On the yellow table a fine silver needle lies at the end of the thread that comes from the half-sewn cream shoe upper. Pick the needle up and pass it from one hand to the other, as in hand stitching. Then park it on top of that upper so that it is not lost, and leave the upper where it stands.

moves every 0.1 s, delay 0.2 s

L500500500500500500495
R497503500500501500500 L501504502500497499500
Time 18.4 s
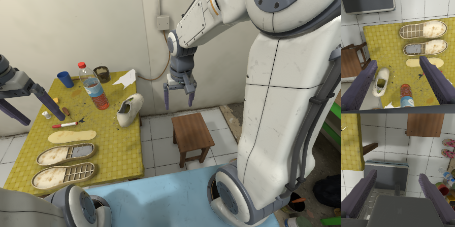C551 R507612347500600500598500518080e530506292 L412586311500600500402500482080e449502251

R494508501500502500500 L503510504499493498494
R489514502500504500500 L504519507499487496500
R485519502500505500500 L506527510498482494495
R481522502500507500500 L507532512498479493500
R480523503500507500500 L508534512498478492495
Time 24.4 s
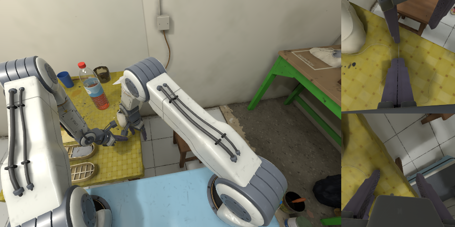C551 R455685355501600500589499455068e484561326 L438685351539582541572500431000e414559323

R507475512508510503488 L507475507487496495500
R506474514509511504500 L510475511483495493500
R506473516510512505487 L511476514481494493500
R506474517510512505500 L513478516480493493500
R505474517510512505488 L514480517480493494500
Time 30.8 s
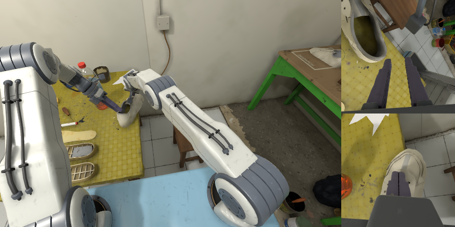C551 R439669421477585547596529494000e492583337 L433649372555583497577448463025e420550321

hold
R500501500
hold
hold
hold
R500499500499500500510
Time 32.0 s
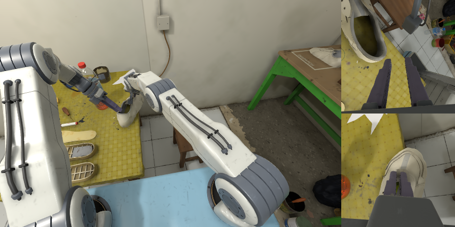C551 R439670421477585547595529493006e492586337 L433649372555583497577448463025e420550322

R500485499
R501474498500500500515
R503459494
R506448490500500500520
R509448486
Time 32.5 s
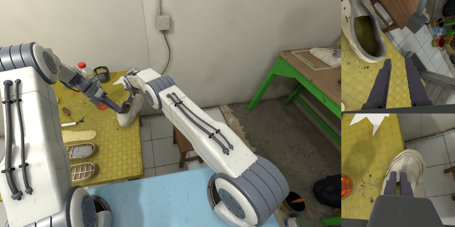C551 R439666421477585547595529493015e492581337 L433649372555583497577448463025e420550322

R510457485
R507473489
hold
R501495498
hold
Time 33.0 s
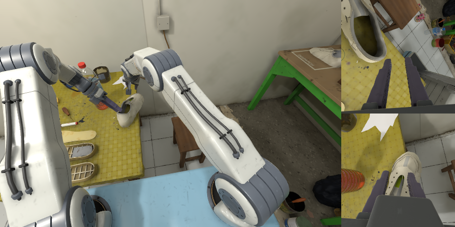C551 R442648416477585547595529493035e494559333 L433649372555583497577448463025e420550322

hold
hold
hold
hold
hold
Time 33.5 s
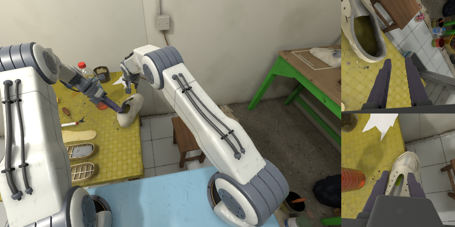C551 R442647416477585547595529493035e494558333 L433649372555583497577448463025e420550322

hold
hold
hold
hold
hold
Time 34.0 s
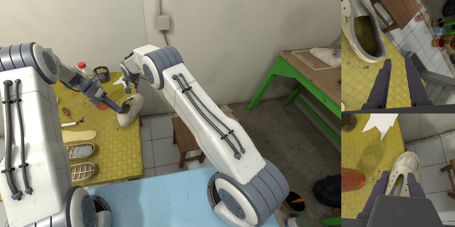C551 R442647416477585547595529493035e494558333 L433649372555583497577448463025e420550322

done
